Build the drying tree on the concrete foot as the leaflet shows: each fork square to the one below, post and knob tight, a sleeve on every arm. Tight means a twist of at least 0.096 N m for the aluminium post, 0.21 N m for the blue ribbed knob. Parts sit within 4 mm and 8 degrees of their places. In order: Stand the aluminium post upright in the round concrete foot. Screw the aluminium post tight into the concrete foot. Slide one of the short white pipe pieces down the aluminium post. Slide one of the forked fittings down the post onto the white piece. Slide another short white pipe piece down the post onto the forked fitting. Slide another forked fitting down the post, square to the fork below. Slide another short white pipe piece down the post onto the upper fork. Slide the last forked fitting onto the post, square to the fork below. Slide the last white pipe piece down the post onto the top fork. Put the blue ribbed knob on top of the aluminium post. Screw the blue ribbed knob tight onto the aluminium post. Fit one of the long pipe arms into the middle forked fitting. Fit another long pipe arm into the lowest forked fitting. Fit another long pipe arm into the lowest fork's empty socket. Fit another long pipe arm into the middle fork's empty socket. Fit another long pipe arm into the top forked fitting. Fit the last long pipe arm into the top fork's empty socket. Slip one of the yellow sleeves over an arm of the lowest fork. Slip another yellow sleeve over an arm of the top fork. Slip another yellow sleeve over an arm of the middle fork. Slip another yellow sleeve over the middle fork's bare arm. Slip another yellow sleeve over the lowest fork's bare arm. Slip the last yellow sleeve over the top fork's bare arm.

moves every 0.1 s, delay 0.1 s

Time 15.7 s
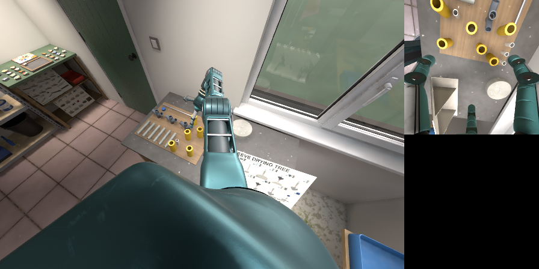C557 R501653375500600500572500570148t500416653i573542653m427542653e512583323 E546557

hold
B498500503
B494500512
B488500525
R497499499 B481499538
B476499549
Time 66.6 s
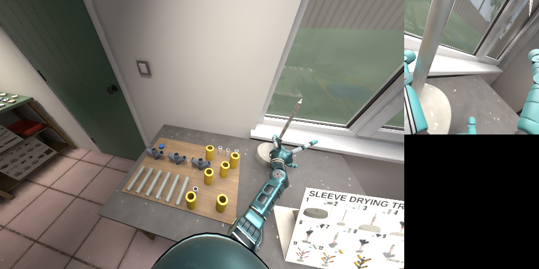C543 R620633361585500552553499415148t500392636i594554637m405555637e534641271 E508543

R510500491
R514499506
R515499514
R511500519t500504503
R508500520t500505504
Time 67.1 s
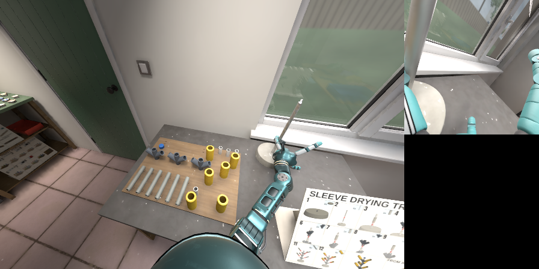C543 R625633364584500554554499416148t500388633i594554637m405555637e538638274 E508543

R507500522t500506504
R507500523
R507500523t500505504
R506500521t500504503
R500500512
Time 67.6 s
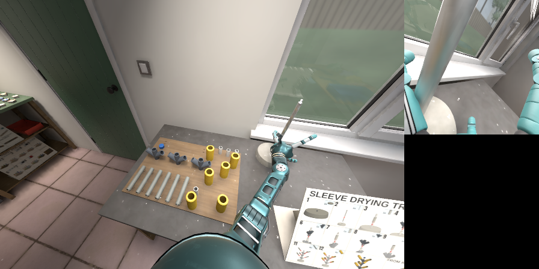C543 R626633376585500553553499415148t500393636i594554637m405555637e542631282 E508543

R494500502
R494501499t500500501
Rt500498499
Rt500497498
hold
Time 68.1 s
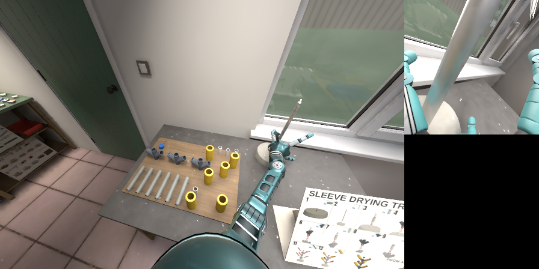C543 R624634376585500552552499415148t500393637i594554637m405555637e540632282 E508543

R499500498
R498499484
R495499469
R490500462
R489499465
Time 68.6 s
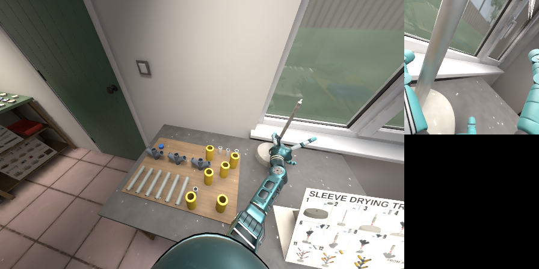C543 R621633365585500552552499415148t500392636i594554637m405555637e535639273 E508543

R499500477
R511500490
R515500506
R515500514
R511500519t500504503
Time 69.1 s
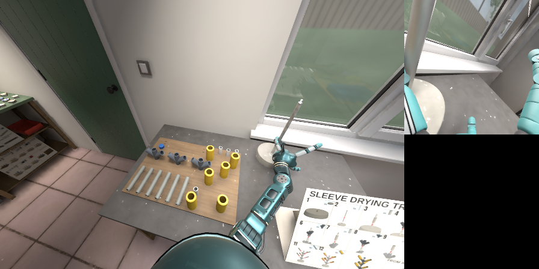C543 R624633362585500553553499415148t500389633i594554637m405555637e537639272 E508543

R508500520
R507500522t500505504
R507500523
R507500523t500505504
R506500520
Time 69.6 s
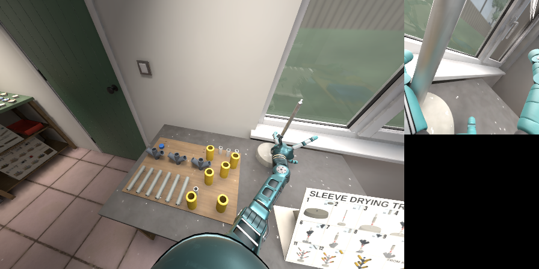C543 R626633374584500554554499416148t500392635i594554637m405555637e541633280 E508543

R500500511
R493500500
R492500483
R492500469t500498499
R490499463t500497498
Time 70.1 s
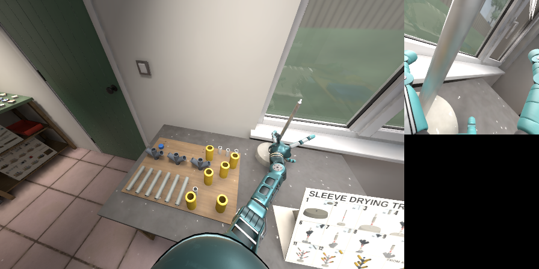C543 R623633369585500552552499415148t500394637i594554637m405555637e537637276 E508543

R489499465
R499500477
R511500491
R515500506
R514500514t500503502
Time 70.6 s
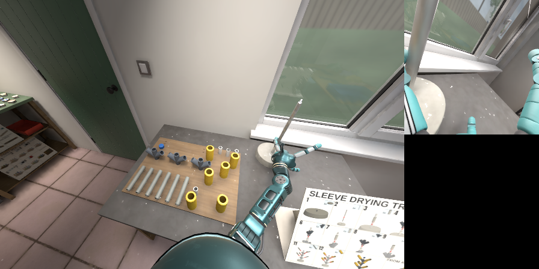C543 R624633360585500553553499415148t500388633i594554637m405555637e536641270 E508543

R511500519t500504503
R508500521t500505504
R507500522t500506504
R507500523t500506504
R507500523
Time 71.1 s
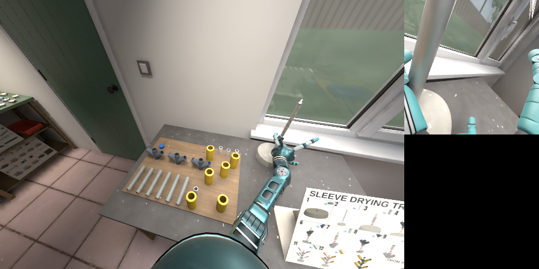C543 R626633372584500554554499416148t500392635i594554637m405555637e541634279 E508543

R506500521t500504503
R499500511
R493500499
R492500483t500500501
R492500469t500498499
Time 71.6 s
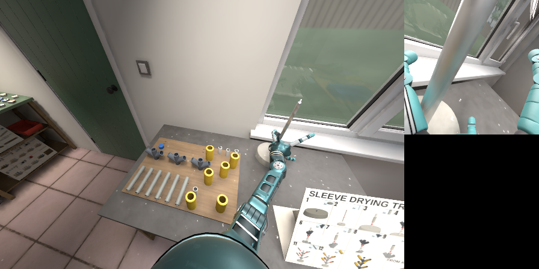C543 R623633373585500552552499415148t500395638i594554637m405555637e538634279 E508543

R490500463t500497498
R489500465
R499500477
R511500491
R515499505
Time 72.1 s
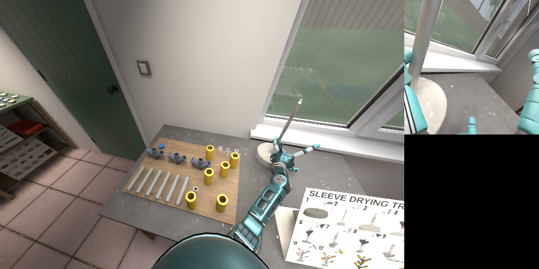C543 R622633359585500553553499415148t500390634i594554637m405555637e534642270 E508543

R514500514
R511500519
R508500520t500504503
R507500522
R507500523t500505504
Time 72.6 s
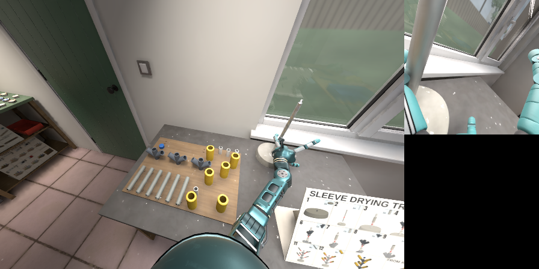C543 R626633369584500554554499416148t500390634i594554637m405555637e540636277 E508543

R507500523
R505500520
R500500511
R494500503
R493500500
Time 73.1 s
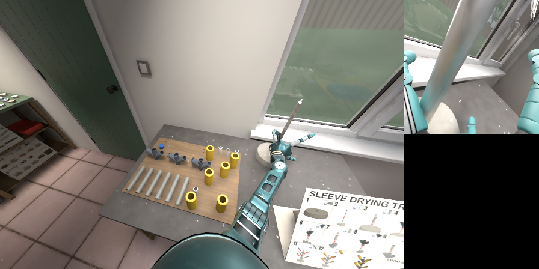C543 R625633376585500553553499415148t500394637i594554637m405555637e540632282 E508543

R496500500t500499499
Rt500498498
Rt500498498
R500500497
R498500484
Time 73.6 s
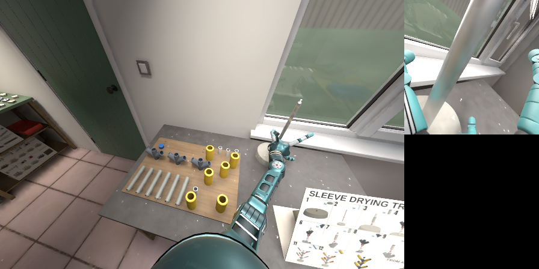C543 R624633376585500552552499415148t500392635i594554637m405555637e539633281 E508543

R495500469
R491500463
R489499465
R499499477
R511500490
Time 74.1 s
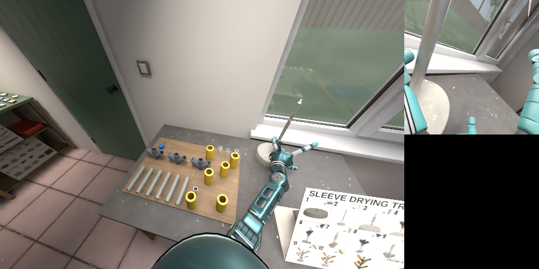C543 R621633360585500552552499415148t500392635i594554637m405555637e533642270 E508543

R515500505
R514500514t500502502
R511500519
R508500521t500503503
R507500522
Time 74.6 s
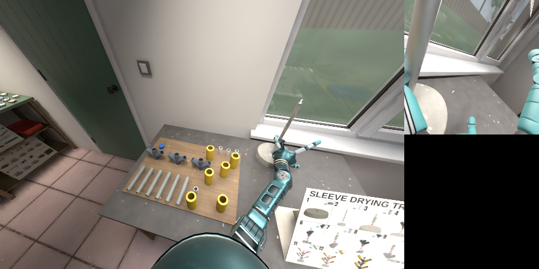C543 R625633367584500554554499416148t500389633i594554637m405555637e539637275 E508543

R506500523t500505504
R507500522
R506500520t500504503
R500500511
R494500502
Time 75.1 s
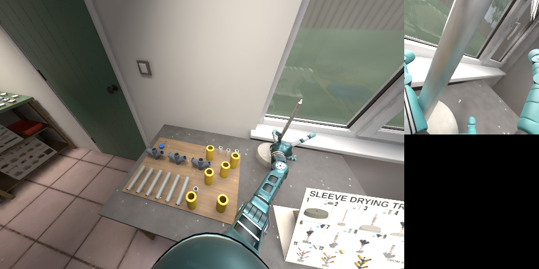C543 R626633376585500553553499415148t500393637i594554637m405555637e541631282 E508543

R493500499
R496500500t500499500
Rt500498499
Rt500498498
hold
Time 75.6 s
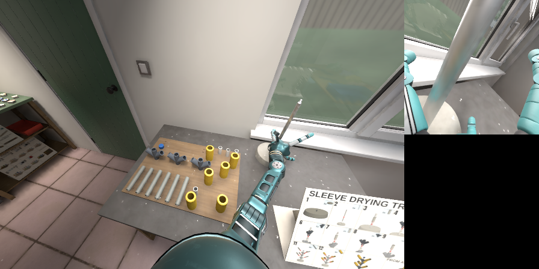C543 R624633376585500552552499415148t500392636i594554637m405555637e540632282 E508543

R500496500e500496500
R500489500e500489500
R500482500e500483500
R500477500e500480500
R500474500e500480500
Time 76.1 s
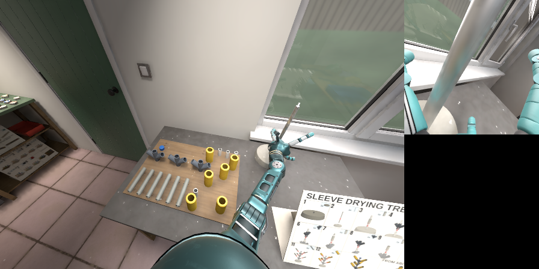C543 R624632376585500552552499415148t500392635i594554637m405555637e540632282 E508543

R499477500e500481499
R499480500e500481499
R500481500e500480500
R500481500e500480500
R500481499e500480500
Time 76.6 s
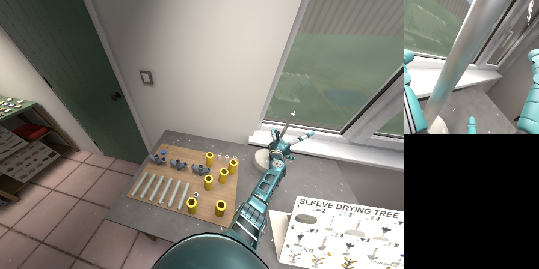C543 R624632376585500552552499415148t500392635i594554637m405555637e540632282 E508543

R500480499e500480500
R500480500e500480500
R500481500e500480500
R500485500e500480500
R500492500e500486500
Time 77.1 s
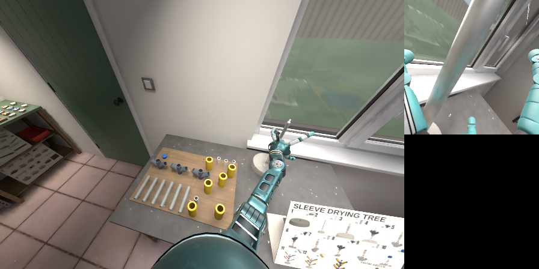C543 R624633376585500552552499415148t500392635i594554637m405555637e540632282 E508543

hold
hold
hold
hold
R497500500500499501500t500503503i497498502m503498502
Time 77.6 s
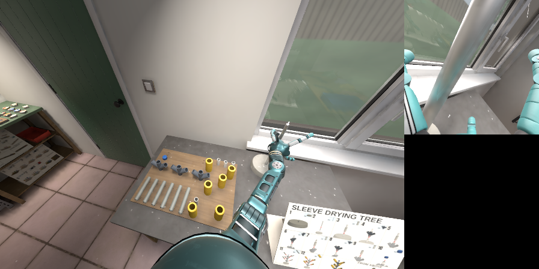C543 R624633376585500552552499415148t500392635i594554637m405555637e540632282 E508543

R493500500t500509508i491495506m509495506
R487502499499499501500t500512509i489494508m511494507
R482502499498498502500t500511508i490494507m510494507
R480503499498497503500t500510507i491495507m508495507
R479503499499498503500t500508506i489494508m510494508
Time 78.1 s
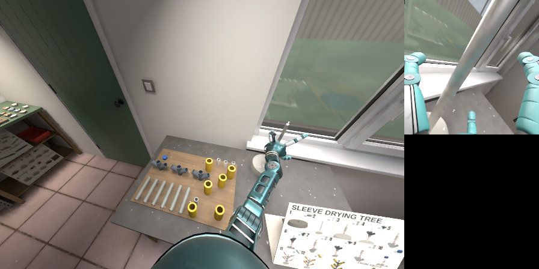C543 R616635376583505555555500417148t500406647i582547647m418548646e535636279 E508543

R479503499499498503500t500508505i490494506m511494506
R480503499498497503500t500508504i488493504m513492504
R482504499497496503500t500508502i489494501m511493501
R486505499497496504500t500507501i490494500m510495500
R493507499496494505500t500506500i491495500m510494500
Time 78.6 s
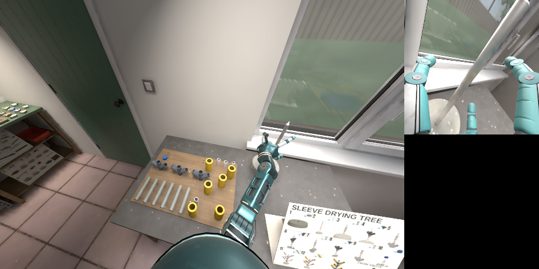C543 R606637376579512560560500420136t500420653i564537653m436537652e530640276 E508543

R498508500495492506500t500506500i490494500m511494500
R501509500494491506500t500510500i490494500m511494500
R502510500494491507500t500510500i490494500m511494500
R502510499494491507500t500509500i490494500m511494500
R501508499494492506500t500508500i490494500m511494500
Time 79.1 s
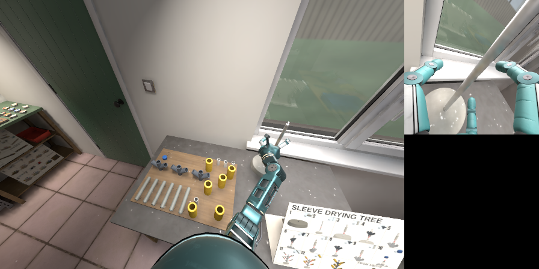C543 R605643376566528569572500431102t500434653i549528653m452528652e535638276 E508543

R500506500496494504500t500509500i490494500m511494500
R501503500498496503500t500510500i490494500m510494500
Rt500510500i490494500m510494500
R500501500t500510500i489494500m510494500
Rt500510500i489494500m509495500
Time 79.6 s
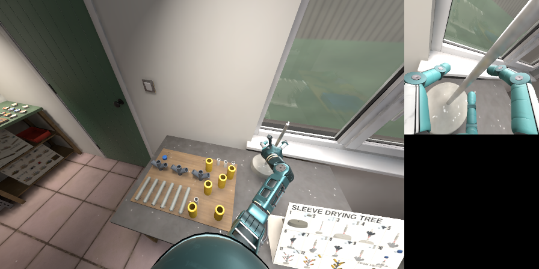C543 R605645376560534572577501436068t500449653i534519653m468519652e538636276 E508543

Rt500512500i495497500m504498500
Rt500512500i496498500m503498500
Rt500513500
Rt500502499i496498499m504498499
Rt500506498i490494497m510494497
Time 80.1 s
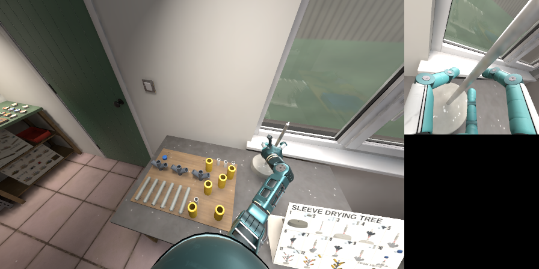C543 R605645376560534572577501436047t500466653i526515653m474515652e538636276 E508543

Rt500502500i499499500m501500500
Rt500508498i495497498m505497498
Rt500502501i505503502m495503502
Ri504503501
hold
